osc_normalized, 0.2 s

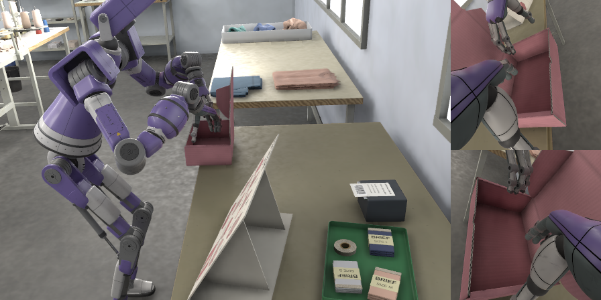R 423 -70 914, -1 1 -100, 51 86 0, 96, tips 15 -19 119, 21 100 125, 4 102 125, -12 102 122. L 379 153 916, 0 0 -100, -42 91 0, 96, tips 15 36 106, 21 -129 107, 4 -130 108, -13 -131 104. Base. Camera 627 -1618 1579, -8 90 -43, 100 6 -5

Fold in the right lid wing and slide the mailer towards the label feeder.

[0.011, -0.215, 0.023, 0.062, 0.087, -0.044, -0.85, 0.000, 0.042, 0.019, -0.001, -0.044, -0.002, 0.000, -0.044, -0.003, 0.000, -0.049, -0.002, 0.056, -0.242, -0.052, 0.003, 0.003, 0.035, -1.00, 0.000, 0.000, 0.000, 0.000, 0.000, 0.000, 0.000, 0.000, 0.000, 0.000, 0.000, 0.000, 0.000, 0.000, 0.000]
